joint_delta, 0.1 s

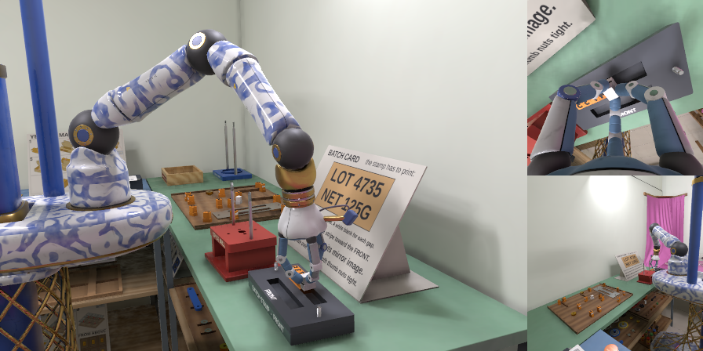R joints 26 54 -35 89 47 49 70, 432 -388 70, 11 2 -99, -87 -49 -11, 14, tips 0 -19 147, 7 4 142, -15 9 147. Torso joints 578. Base. Camera 98 -1133 422, 31 93 -18, 95 -32 -3

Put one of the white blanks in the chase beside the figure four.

R502504504503505492495486t500510496i499500499m507489495 B500500500
